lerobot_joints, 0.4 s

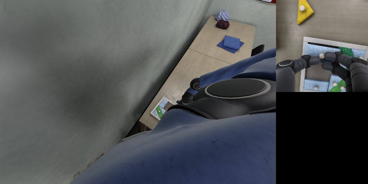R joints 45 91 -106 129 -36 -33 -4, 237 -524 50, -1 0 -100, -42 91 0, 5, tips 0 -16 158, 15 15 160, -15 10 159. Torso joints 903. Base. Head -30 58. Camera 110 -45 929, 46 -26 -85, -50 -87 0
{"j1.pos": 45.1, "j2.pos": 91.1, "j3.pos": -105.8, "j4.pos": 129.1, "j5.pos": -36.1, "j6.pos": -33.0, "j7.pos": -4.0, "grip.pos": 4, "thumb_x.pos": 0.0, "thumb_y.pos": -15.6, "thumb_z.pos": 158.2, "index_x.pos": 15.2, "index_y.pos": 14.7, "index_z.pos": 159.9, "middle_x.pos": -15.2, "middle_y.pos": 9.9, "middle_z.pos": 159.0, "t1.pos": 902.6, "forward.pos": 0.0, "left.pos": 0.0, "turn_left.pos": 0.0, "pan.pos": -30.0, "tilt.pos": 57.8}

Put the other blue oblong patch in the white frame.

{"j1.pos": 44.8, "j2.pos": 90.8, "j3.pos": -105.8, "j4.pos": 128.5, "j5.pos": -35.8, "j6.pos": -32.4, "j7.pos": -5.0, "grip.pos": 2, "thumb_x.pos": 0.0, "thumb_y.pos": -14.6, "thumb_z.pos": 157.6, "index_x.pos": 15.2, "index_y.pos": 12.9, "index_z.pos": 159.8, "middle_x.pos": -15.2, "middle_y.pos": 9.6, "middle_z.pos": 158.8, "t1.pos": 902.7, "forward.pos": -0.1, "left.pos": 0.0, "turn_left.pos": 0.0, "pan.pos": -30.0, "tilt.pos": 57.7}
